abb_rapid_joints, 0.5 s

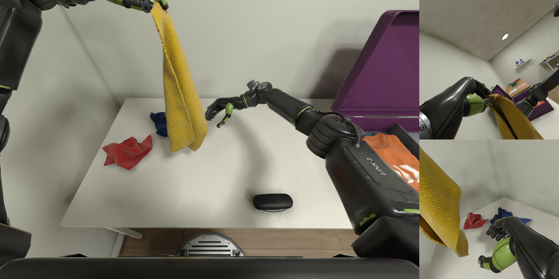R joints 72 18 -82 40 142 -68 -26, 561 -14 210, -58 56 -58, 69 72 1, 50, tips 15 14 124, 21 79 126, 4 80 126, -12 79 122, -27 82 109. L joints 85 45 -50 82 146 -65 -48, 487 108 584, 2 -77 -64, -4 64 -77, 0, tips 17 -57 121, 21 -70 126, 3 -62 123, -13 -61 122, -27 -62 109. Torso joints 474. Base. Head 0 52. Camera 100 1 676, 61 0 -79, 0 -100 0
T_ROB_R: MoveAbsJ [71.6,17.9,-81.8,40.2,141.7,-67.6,-26.0], vmax, fine, tool0;
T_ROB_R: g_MoveTo 50.2;
T_ROB_R: Set_thumb [15.0,14.3,124.2];
T_ROB_R: Set_index [21.0,79.2,125.5];
T_ROB_R: Set_middle [4.2,79.8,125.7];
T_ROB_R: Set_ring [-12.1,79.3,122.0];
T_ROB_R: Set_little [-27.3,82.1,109.2];
T_ROB_L: MoveAbsJ [84.9,45.2,-49.7,81.6,145.6,-64.9,-47.6], vmax, fine, tool0;
T_ROB_L: g_MoveTo 0.0;
T_ROB_L: Set_thumb [16.8,-56.7,121.2];
T_ROB_L: Set_index [20.5,-69.6,126.4];
T_ROB_L: Set_middle [3.5,-62.4,123.4];
T_ROB_L: Set_ring [-12.9,-60.6,121.6];
T_ROB_L: Set_little [-27.5,-62.4,109.5];
Set_torso [474.1];
Set_base [0.0,0.0,0.0];
Set_head [0.1,51.9];

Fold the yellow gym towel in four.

T_ROB_R: MoveAbsJ [71.4,20.4,-81.8,44.6,141.4,-65.3,-24.2], vmax, fine, tool0;
T_ROB_R: g_MoveTo 43.7;
T_ROB_R: Set_thumb [15.0,19.3,124.2];
T_ROB_R: Set_index [21.0,74.2,125.5];
T_ROB_R: Set_middle [4.2,74.8,125.7];
T_ROB_R: Set_ring [-12.1,75.3,122.0];
T_ROB_R: Set_little [-27.3,77.1,109.2];
T_ROB_L: Set_thumb [20.3,-84.5,102.7];
T_ROB_L: Set_index [20.5,-42.6,117.1];
T_ROB_L: Set_middle [3.8,-58.4,121.8];
T_ROB_L: Set_little [-27.4,-62.4,109.5];
Set_base [-0.1,0.1,0.0];
Set_head [-0.1,52.0];
